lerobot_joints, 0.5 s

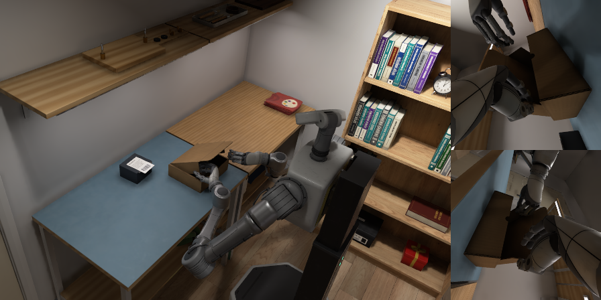R joints 6 53 -49 130 -61 -31 29, 508 -150 904, 98 -7 -18, 12 94 32, 32, tips 15 27 134, 24 74 135, 6 75 135, -11 75 131. L joints 27 42 -64 119 -50 -40 20, 579 51 892, 98 4 -18, -9 96 -25, 2, tips 16 -35 134, 24 -53 134, 6 -53 136, -11 -57 131. Torso joints 648. Base. Camera -269 1283 2161, 40 -69 -60, -82 -56 10
{"right_j1.pos": 6.2, "right_j2.pos": 53.1, "right_j3.pos": -49.2, "right_j4.pos": 130.1, "right_j5.pos": -61.4, "right_j6.pos": -30.9, "right_j7.pos": 29.2, "right_grip.pos": 31, "right_thumb_x.pos": 14.6, "right_thumb_y.pos": 26.6, "right_thumb_z.pos": 134.1, "right_index_x.pos": 24.5, "right_index_y.pos": 74.2, "right_index_z.pos": 135.3, "right_middle_x.pos": 6.1, "right_middle_y.pos": 75.2, "right_middle_z.pos": 135.0, "right_ring_x.pos": -11.1, "right_ring_y.pos": 75.4, "right_ring_z.pos": 130.8, "left_j1.pos": 27.0, "left_j2.pos": 42.5, "left_j3.pos": -64.0, "left_j4.pos": 119.4, "left_j5.pos": -50.2, "left_j6.pos": -39.9, "left_j7.pos": 19.9, "left_grip.pos": 1, "left_thumb_x.pos": 16.0, "left_thumb_y.pos": -35.0, "left_thumb_z.pos": 134.0, "left_index_x.pos": 23.6, "left_index_y.pos": -52.5, "left_index_z.pos": 133.7, "left_middle_x.pos": 6.2, "left_middle_y.pos": -52.9, "left_middle_z.pos": 135.6, "left_ring_x.pos": -11.0, "left_ring_y.pos": -57.1, "left_ring_z.pos": 131.4, "t1.pos": 647.9, "forward.pos": 0.0, "left.pos": 0.0, "turn_left.pos": 0.0}

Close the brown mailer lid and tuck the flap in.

{"right_j1.pos": 10.5, "right_j2.pos": 52.1, "right_j3.pos": -48.3, "right_j4.pos": 125.7, "right_j5.pos": -58.6, "right_j6.pos": -29.0, "right_j7.pos": 30.2, "right_grip.pos": 31, "right_thumb_x.pos": 14.5, "right_thumb_y.pos": 26.2, "right_thumb_z.pos": 133.9, "right_index_x.pos": 24.4, "right_index_y.pos": 74.3, "right_index_z.pos": 135.3, "right_middle_x.pos": 6.0, "right_middle_y.pos": 75.2, "right_middle_z.pos": 134.9, "right_ring_x.pos": -11.0, "right_ring_y.pos": 75.5, "right_ring_z.pos": 130.8, "left_j1.pos": 30.1, "left_j2.pos": 41.8, "left_j3.pos": -62.4, "left_j4.pos": 114.0, "left_j5.pos": -49.2, "left_j6.pos": -36.4, "left_j7.pos": 22.8, "left_grip.pos": 0, "left_thumb_x.pos": 15.5, "left_thumb_y.pos": -41.9, "left_thumb_z.pos": 132.9, "left_index_x.pos": 23.6, "left_index_y.pos": -52.6, "left_index_z.pos": 133.7, "left_middle_x.pos": 6.4, "left_middle_y.pos": -47.9, "left_middle_z.pos": 132.7, "left_ring_x.pos": -11.0, "left_ring_y.pos": -55.9, "left_ring_z.pos": 130.9, "t1.pos": 647.4, "forward.pos": -33.8, "left.pos": 0.0, "turn_left.pos": 0.0}
